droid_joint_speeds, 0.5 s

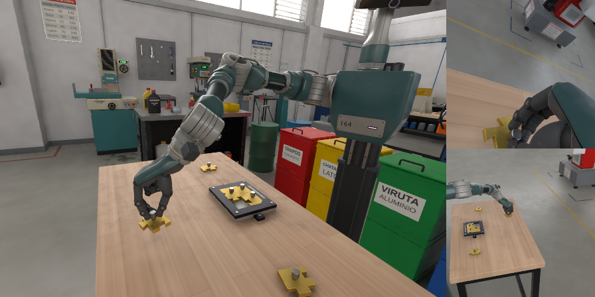R joints 101 26 -123 69 -110 63 -87, 717 -188 71, 1 2 -100, 78 -63 -1, 3, tips 15 38 124, 24 60 126, 6 52 124, -10 43 56, -22 42 51. Torso joints 692. Base. Camera 907 217 362, -66 -68 -31, -73 69 4

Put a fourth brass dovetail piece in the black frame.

[-0.02, -0.19, 0.03, -0.08, 0.23, 0.70, 0.90, 1.00, 0.000, 0.000, 0.000, 0.000, 0.000, 0.000, 0.000, 0.000, 0.000, 0.000, 0.000, 0.000, 0.000, 0.000, 0.000, 0.000, 0.000, 0.000, 0.000]
